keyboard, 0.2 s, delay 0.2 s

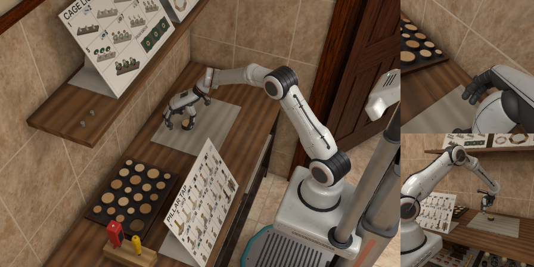R -85 1433 1355, -5 99 -14, -100 -4 2, 65, tips 21 23 176, 34 109 178, 9 110 178, -14 57 94, -30 55 85. Base. Camera 1523, 1 74 67, 100 -1 0

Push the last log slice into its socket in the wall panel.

> d10 f11 w21 k1 e3
